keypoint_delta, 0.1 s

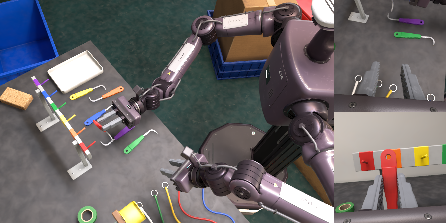R -156 917 460, -77 -15 -62, -63 0 78, 21. L 66 888 306, -58 72 38, 64 11 76, 32. Camera 1088, 6 87 49, 100 -7 0

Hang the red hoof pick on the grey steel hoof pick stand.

R511501480487499516512498484 L500500500
